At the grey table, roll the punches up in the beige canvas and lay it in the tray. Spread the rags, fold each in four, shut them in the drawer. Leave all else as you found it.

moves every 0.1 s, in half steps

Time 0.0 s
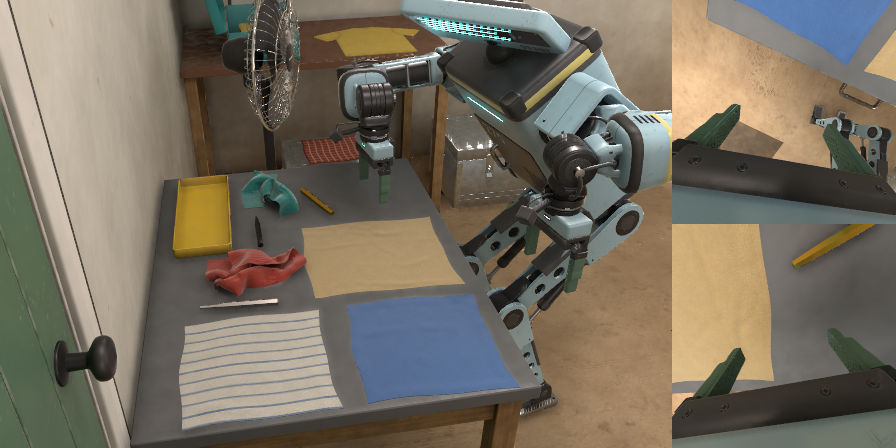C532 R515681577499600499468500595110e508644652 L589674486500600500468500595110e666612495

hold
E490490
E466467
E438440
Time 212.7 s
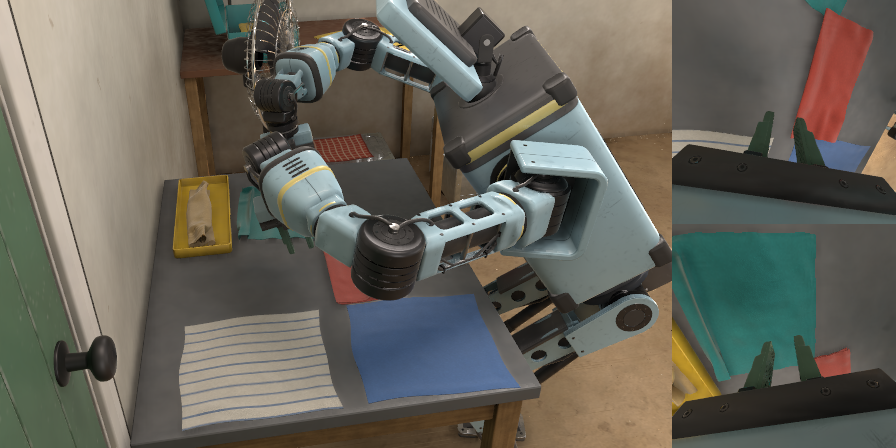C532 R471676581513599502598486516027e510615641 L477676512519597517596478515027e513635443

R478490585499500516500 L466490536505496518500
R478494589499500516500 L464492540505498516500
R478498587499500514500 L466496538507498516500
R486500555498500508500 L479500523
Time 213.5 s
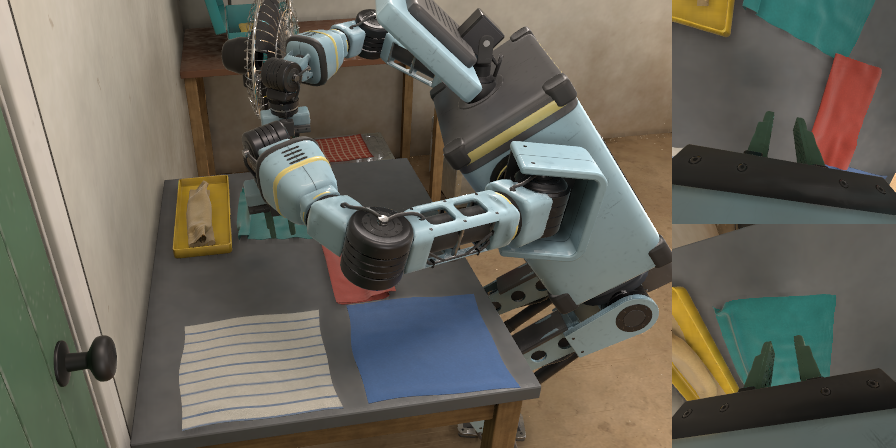C532 R465674602500600500599500516027e518615658 L469674522505597522598491517027e510634448

L483510527500502502500e487498523
L468520551500504504497e474500547
L461522564502504506500e469504559
L461524566502502506496e474508555
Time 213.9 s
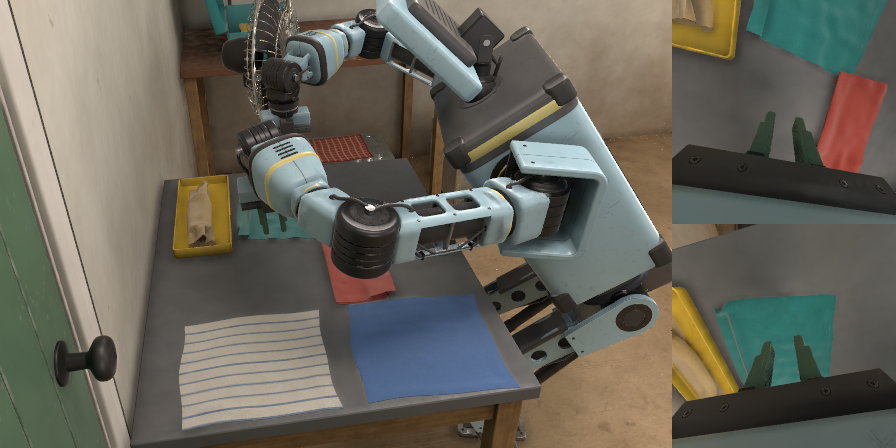C532 R465674602500600500599500516027e518614658 L463677531504597522599493514024e505634457

L461524564502502506500
L459522564502502506500
L459522564502502506500
L461522564502504506496
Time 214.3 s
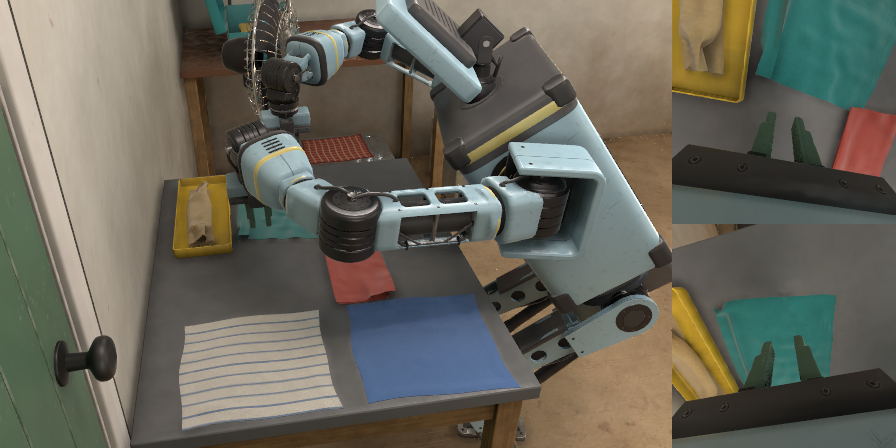C532 R465674602500600500599500516027e518615658 L454683545500597524599497513023e500637471

L461522564502504506500
L461522564500502506500
L463522564500502506500e495504574
L465522560502502506500
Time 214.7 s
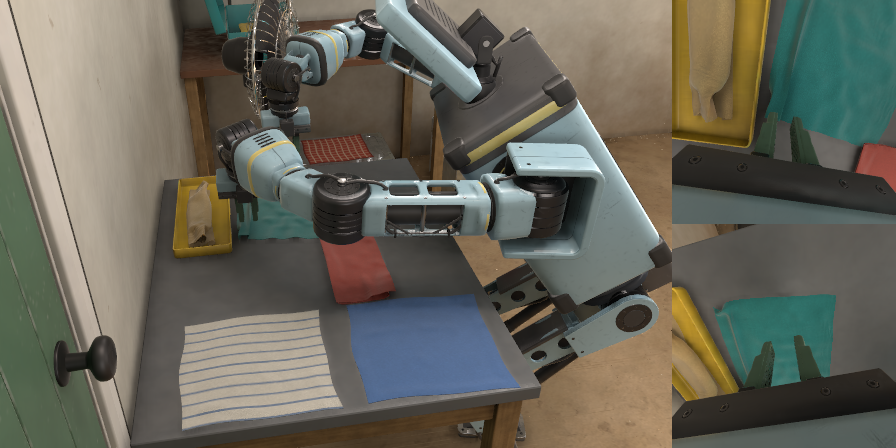C532 R465674602500600500599500516027e518615658 L445688560497597525599500510019e497639488

L478512535502502504500
L492504510500500502497
L498498498500500502500
hold
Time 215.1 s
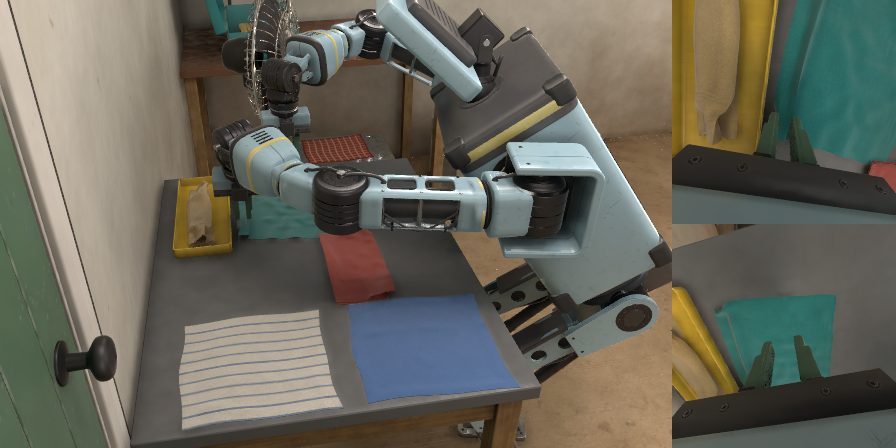C532 R465674602500600500599500516027e518615658 L442689564496597525600502510016e497640494

hold
hold
L502510502
L502522504
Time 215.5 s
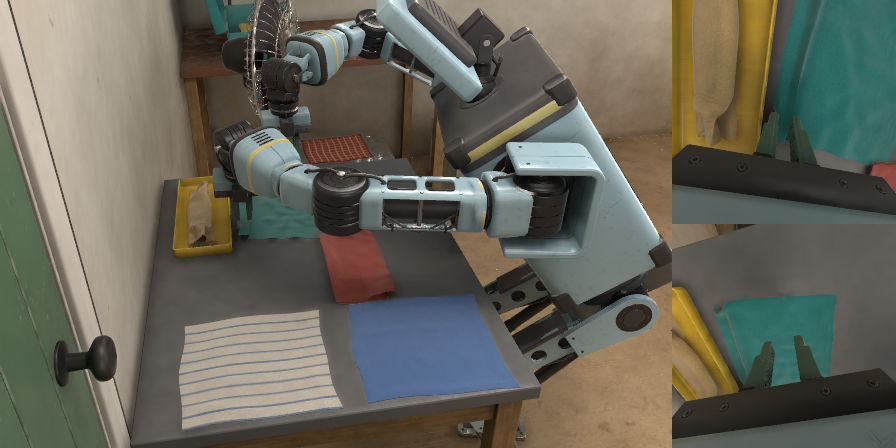C532 R465674602500600500599500516027e518615658 L442691564496597525600502509016e497640494

L502526506
L502524506500498500500
L502524506
L502522504
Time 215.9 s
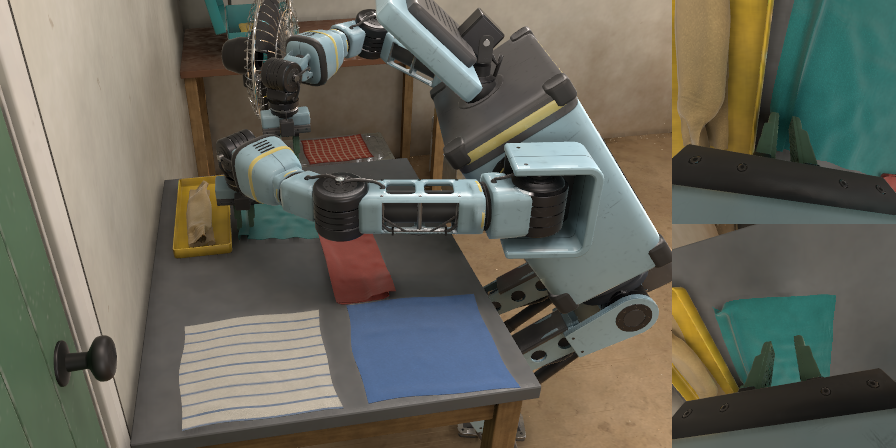C532 R465674602500600500599500516027e518615658 L443696566495597525599502510016e497643494

L502514502
hold
hold
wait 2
L498502502
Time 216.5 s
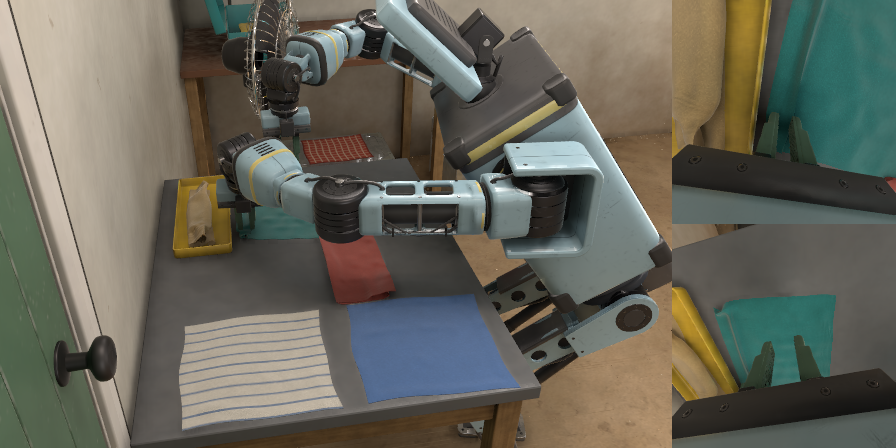C532 R465674602500600500599500516027e518615658 L443697566495597525599502510016e497644494

L500504502
L500506502
L500506500500500500505
L502504502
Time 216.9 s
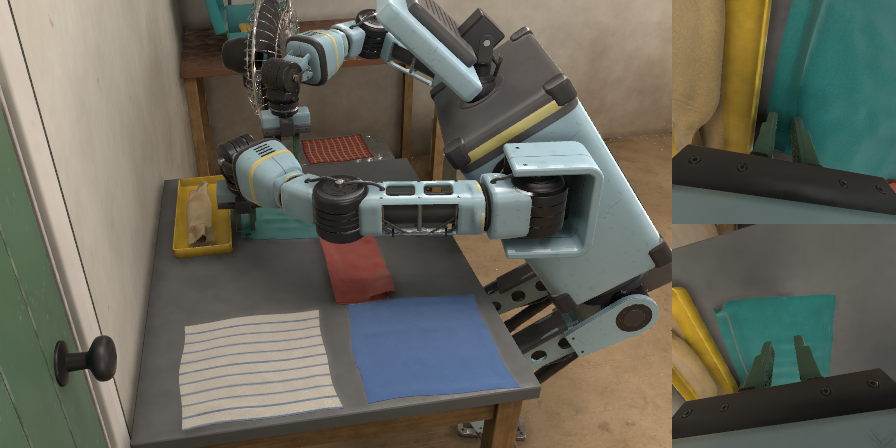C532 R465674602500600500599500516027e518615658 L443698566495597525599502510020e497645495

L502506502500500500505
hold
L504506500500500498504
hold
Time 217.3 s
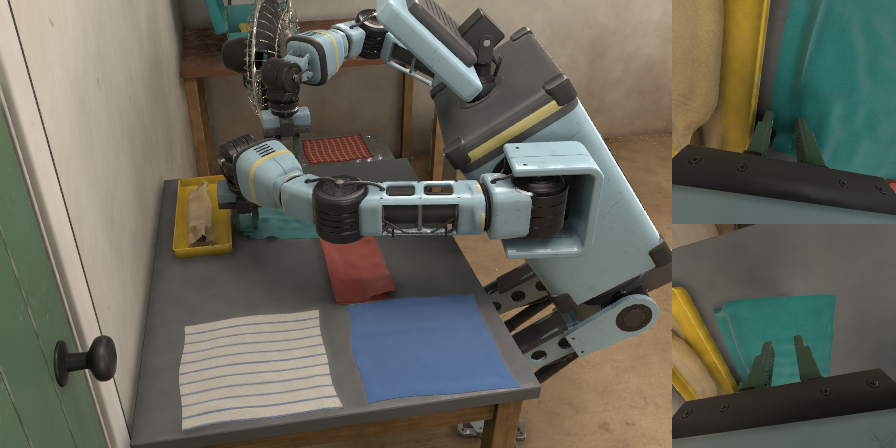C532 R465674602500600500599500516027e518615658 L443698566496597526599502510028e497645495

L504504500500500500504
hold
L502506502
hold
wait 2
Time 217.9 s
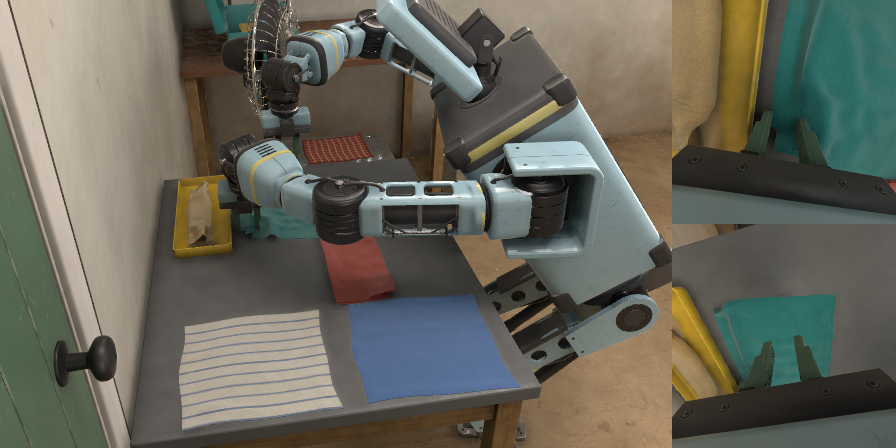C532 R465674602500600500599500516027e518615658 L444698566496597526599502510032e497645494

R497510512500504500500 L502484498500500500497
R491522522500510502500 L502466494
R491524522500512502500 L502458492500500500500
R493520518500510500500e502504506 L503466488498500498500
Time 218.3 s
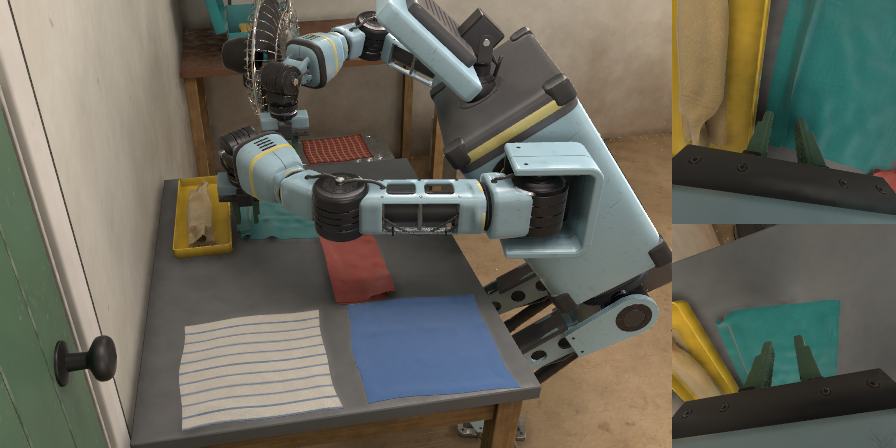C532 R464678606500600500599500510027e518616660 L444692565496597526599502510029e497642493

R493518516500508500500e500502502 L511470485492502498500
R493514512500506500500 L521476487486506499500
R492512510500504500500 L539480486482506499500
R494512508500504500500 L555482484482506497500
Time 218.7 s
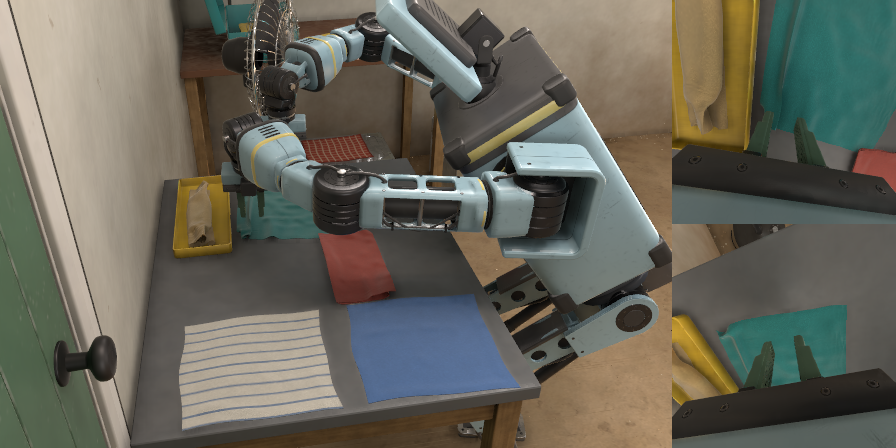C532 R462681609500600500600500506027e518617661 L449687562497599517600502507029e497638492

R496510504500504500500 L567488481482506497500e503474476
R496508502500504500500 L569492481482506499500
L546496490
L514500497
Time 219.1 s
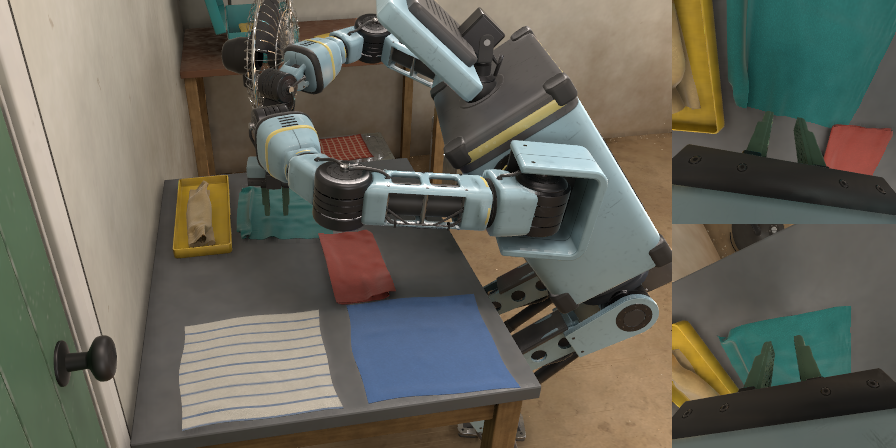C532 R461683610500600500600500503027e518618661 L462685559498600506600501503029e497634487

L500500500500500498500
R500500500
R500502500 L500502502
R500514500 L502514502498498498500
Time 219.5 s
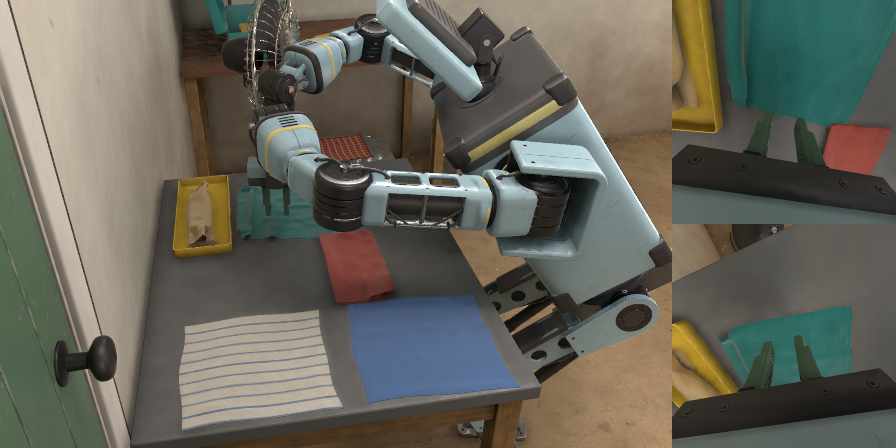C532 R461683609500600500600500503027e518618661 L463685559499600505600501503029e497634487

R500526500 L504526502
R500532500500498500500 L506530502496498500500
R498532502 L506530502496498500500
R498532502500498500500 L508530504496498498500
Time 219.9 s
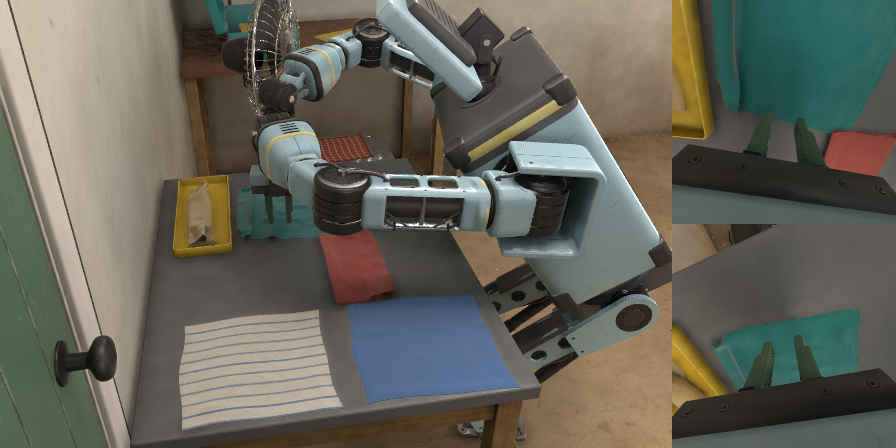C532 R461689609500600500600500504027e517621661 L464690559500600503600500504029e497637488

R498530500 L506530504
R500532500500498500500 L504530502498498500500
R500528500 L506528502496498500500
R500518500498498502500 L504516502
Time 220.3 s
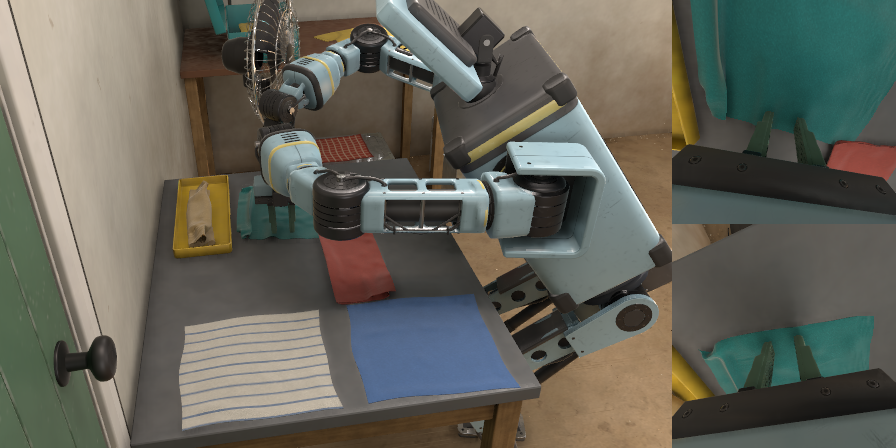C532 R461696610500600500600500505027e516625661 L465697560501600500600499506029e497640490

hold
R500500500500500500500 L500500500
hold
hold
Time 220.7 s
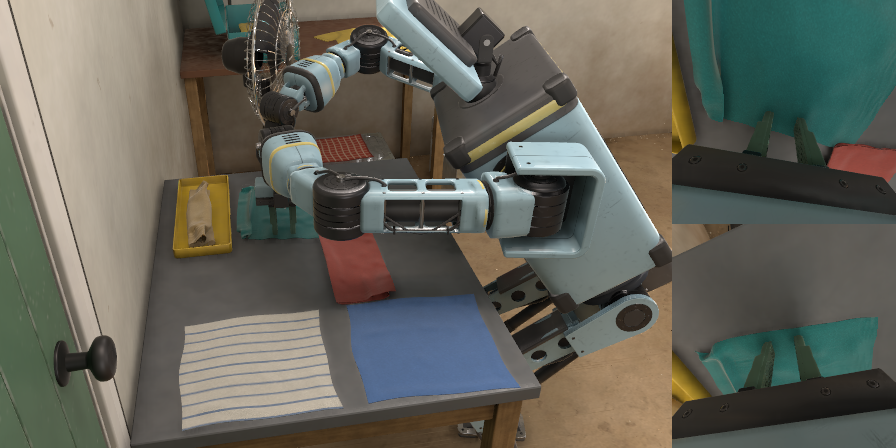C532 R461697610499600500600501506027e516625661 L465698560500600500600500506029e497640490

hold
R500502502 L500502500
R500504500 L500506500
R500506500 L500508500
R500508500500500500496 L500506500500498500496
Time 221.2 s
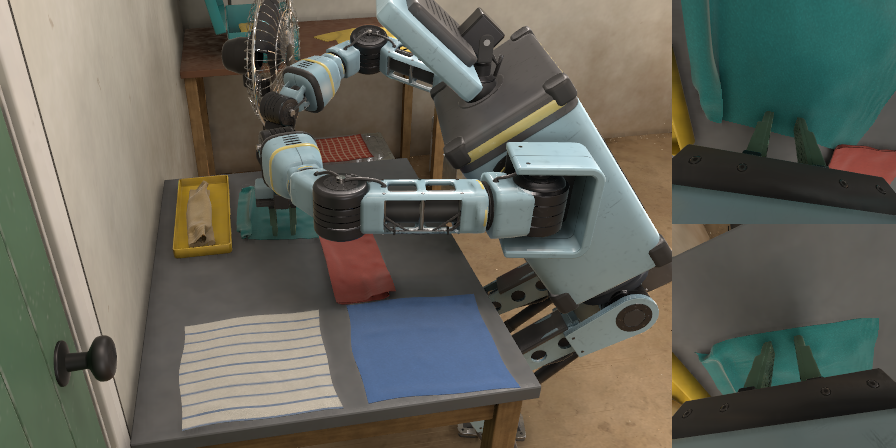C532 R461697610499600500600501506027e516625661 L465699560500600500600500506029e497641490

L500506500
L500508500500500500497
hold
R500508500500500498496 L500508500500500498497
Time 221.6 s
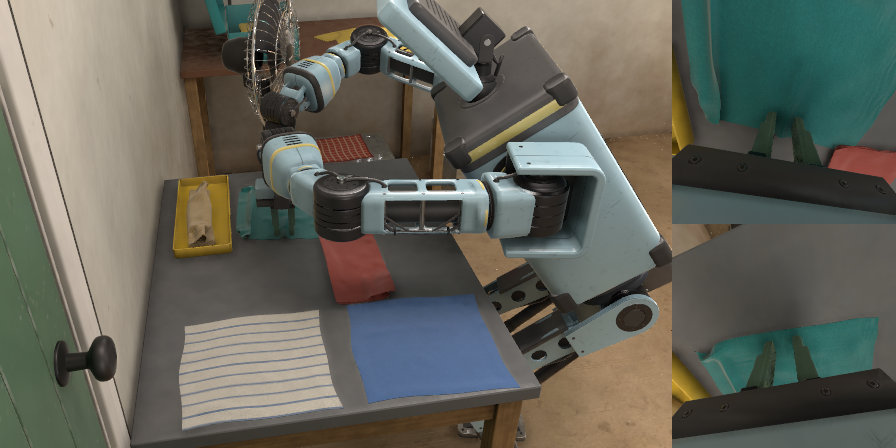C532 R461697610499600500600501506024e516625661 L465699560500600500600500506022e497641490

hold
R500508500500500500497
hold
R502508500500500498497 L500506500500500500496
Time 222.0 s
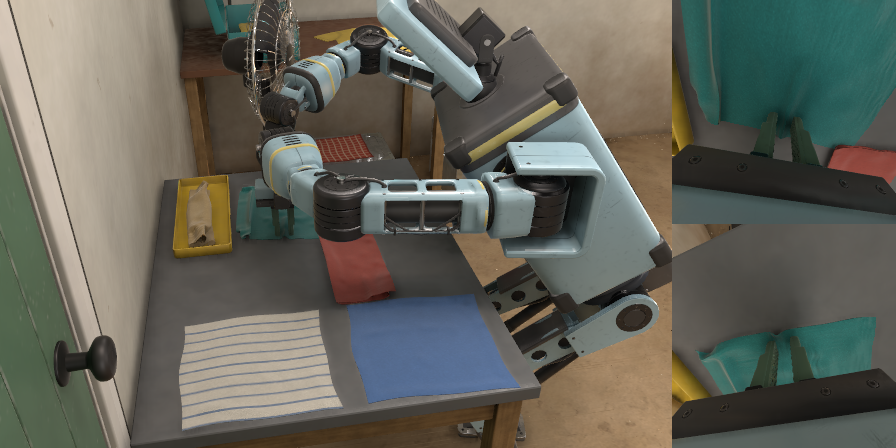C532 R461697610499600500600501505017e516625661 L465699560501600500600499507019e497641490

hold
R500506500 L498508500500500500497
hold
R500508500500500500496 L500508500500500500497
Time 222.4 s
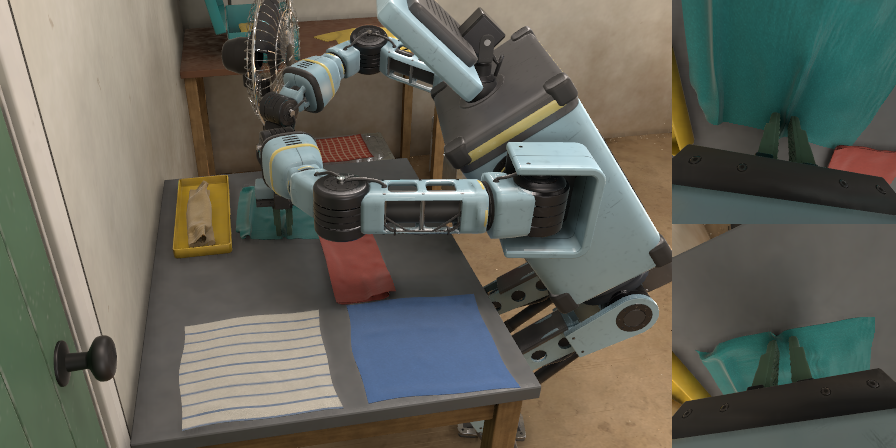C532 R461697610499600500600501505015e516625661 L465699560500600500600500506013e497641490

hold
R500508502500498498497
hold
R500508500500500500497 L500508498500500498497
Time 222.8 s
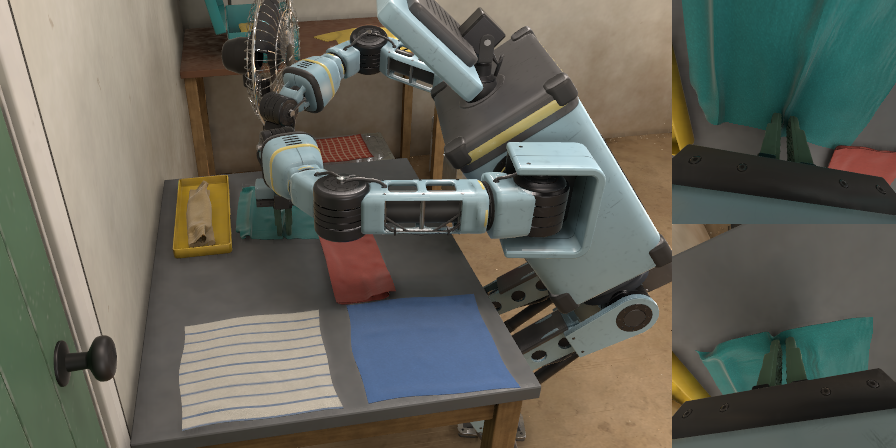C532 R461697610499600500600501506007e516625661 L465699560500600500600500506009e497641490

hold
L498508498500500500497
hold
R500508502500500498497
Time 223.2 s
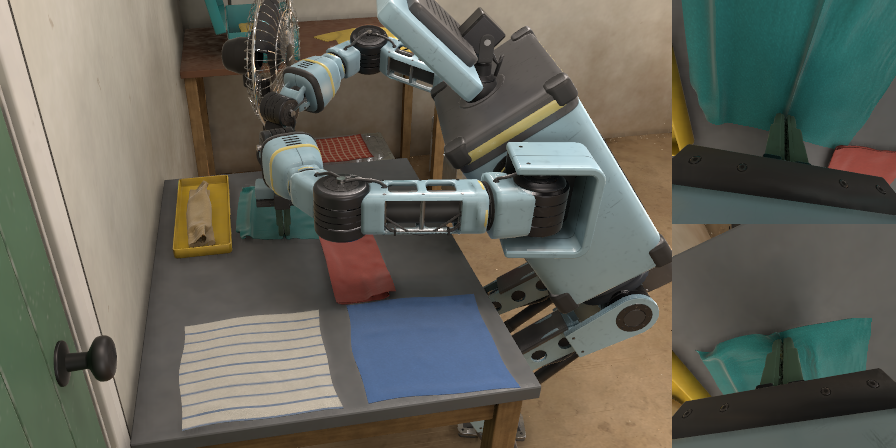C532 R461697610499600500600501506002e516625661 L465699560500600500600500506002e497641490

hold
hold
R500506502500500500505 L500508500498500498505
hold
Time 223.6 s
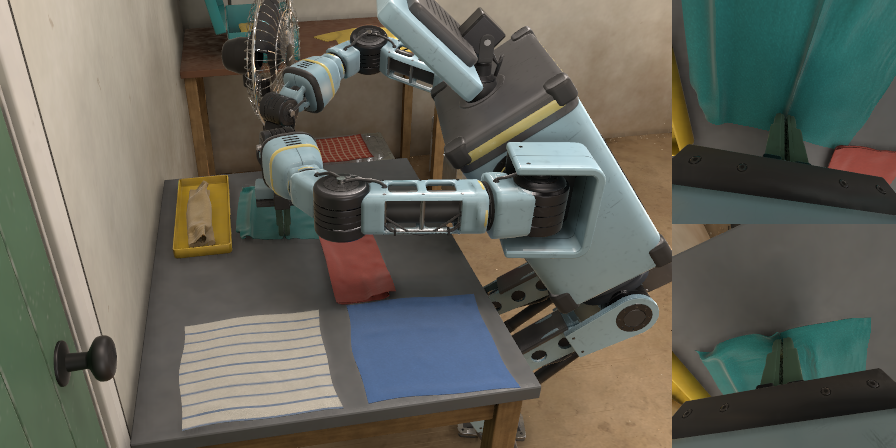C532 R461697610499600500600501506002e516625661 L465699560501600500600499506002e497641490

R500508502 L500508498500500500500
hold
hold
hold
hold
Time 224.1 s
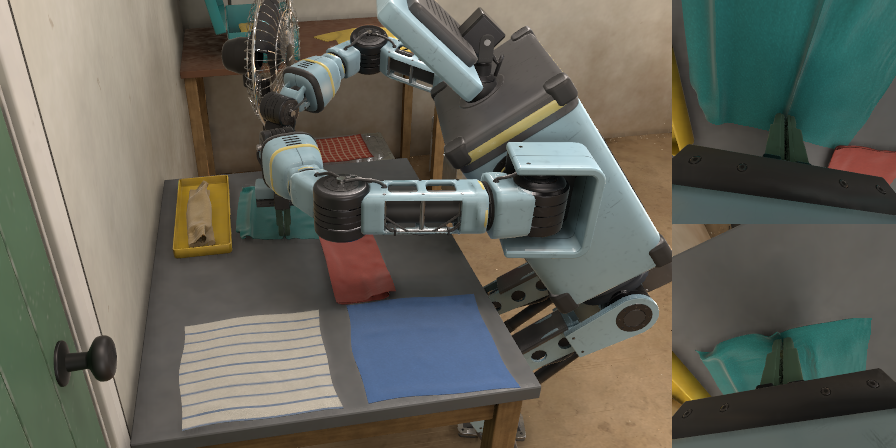C532 R461697610499600500600501506002e516625661 L465699560500600500600500506002e497641490

R500490502500500496500 L500490500500500496500
R500472502500498494500 L500472500
R500460502500498494500 L502458500500498496500
R502456504502498494500 L504454500500498496500
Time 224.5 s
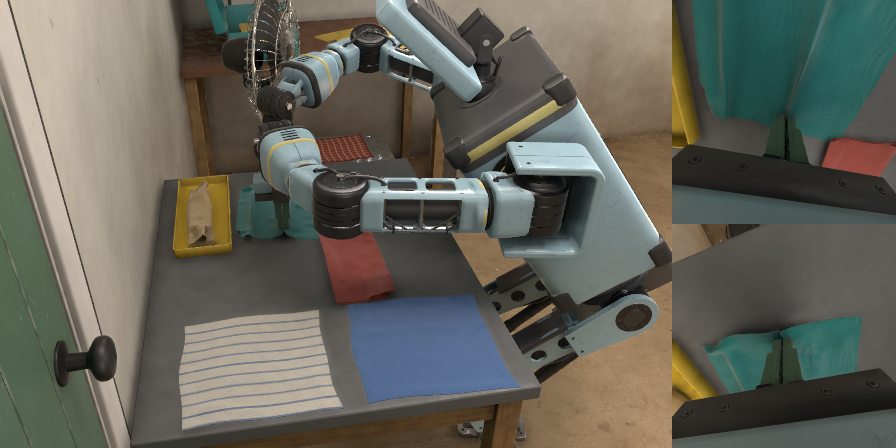C532 R461692610502600500600498507002e516624661 L465694560503600500600497507002e497639490

R502454506502498496500 L504452502500498496500
R502452506502498494500 L506452502500498494500
R510444510502496490500 L518444505502496490500
R521438511501494488500 L531438511501494488500e502470508
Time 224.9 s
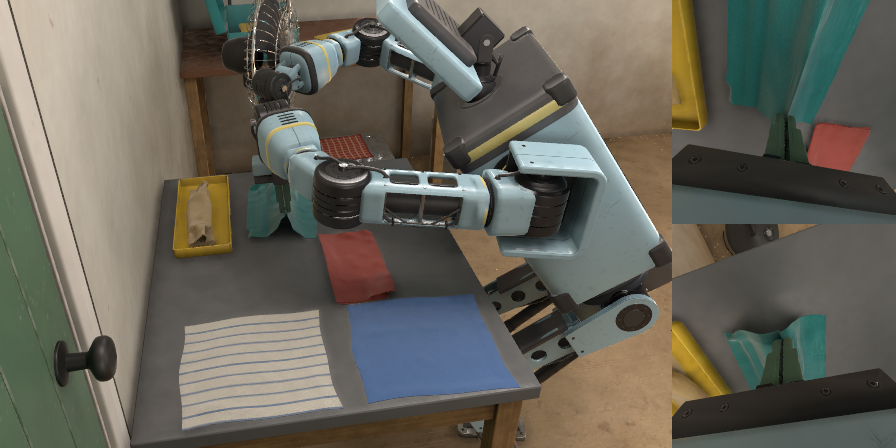C532 R462681611508600501599492509002e517620660 L468682561508600501599492509002e497635491

R535432516501492488500 L547432516499492486500e504466510
R547434520501492486500 L563432519499492486500e504470508
R553446520501492486500 L569446521501494486500e504478502
R553462518503494486500e521478517 L565466519501494486500e500488502
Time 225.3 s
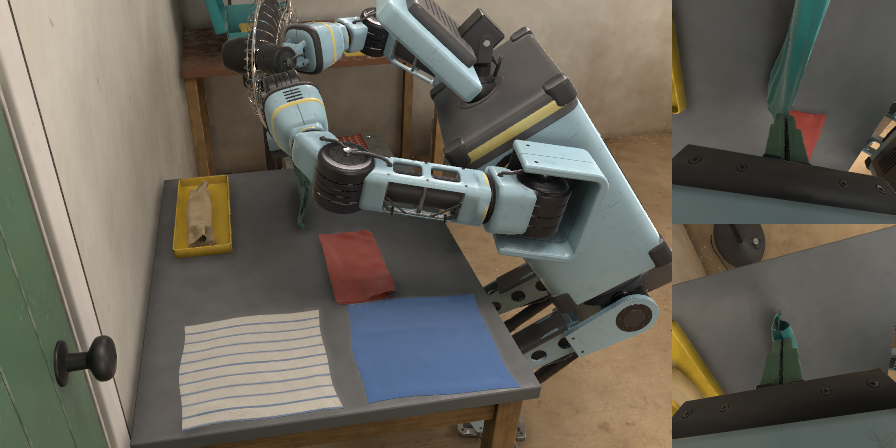C532 R472667615517599502597483515002e521614663 L480669565517599503597483514002e498628493

R551480516503496488500e521484519 L561482517501496488500e498496502
R551496516502498490500 L557496516502498490500e500502498
R551502516502500492500 L555502514502500492500
R553500516502500492500 L555500514500500492500
